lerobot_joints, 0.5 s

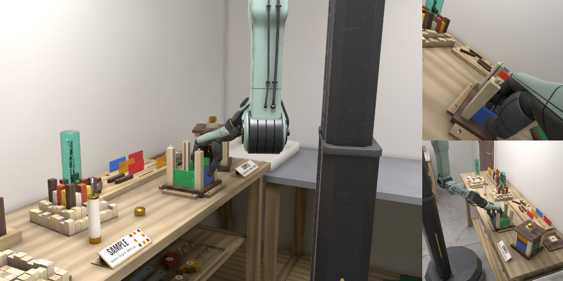R joints 80 -11 108 41 -77 -66, 287 -319 53, 14 -4 -99, 95 -28 15, 16, tips 19 39 149, 31 74 150, 8 74 150, -13 49 78. Torso joints 834. Base. Camera -4 1083 467, 19 -96 -21, -98 -19 1
{"j1.pos": 79.9, "j2.pos": -11.4, "j3.pos": 108.0, "j4.pos": 41.1, "j5.pos": -76.8, "j6.pos": -66.1, "grip.pos": 14, "thumb_x.pos": 19.3, "thumb_y.pos": 38.7, "thumb_z.pos": 148.7, "index_x.pos": 30.9, "index_y.pos": 73.5, "index_z.pos": 150.1, "middle_x.pos": 8.2, "middle_y.pos": 73.7, "middle_z.pos": 149.7, "ring_x.pos": -13.2, "ring_y.pos": 49.1, "ring_z.pos": 77.6, "t1.pos": 834.1, "forward.pos": 0.0, "left.pos": 0.0, "turn_left.pos": 0.0}

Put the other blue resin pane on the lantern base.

{"j1.pos": 79.9, "j2.pos": -11.2, "j3.pos": 112.0, "j4.pos": 40.5, "j5.pos": -79.9, "j6.pos": -63.4, "grip.pos": 14, "thumb_x.pos": 19.3, "thumb_y.pos": 38.8, "thumb_z.pos": 148.7, "index_x.pos": 30.9, "index_y.pos": 74.3, "index_z.pos": 150.1, "middle_x.pos": 8.2, "middle_y.pos": 73.8, "middle_z.pos": 149.7, "ring_x.pos": -13.2, "ring_y.pos": 48.3, "ring_z.pos": 79.9, "t1.pos": 834.2, "forward.pos": -0.2, "left.pos": 0.0, "turn_left.pos": 0.0}
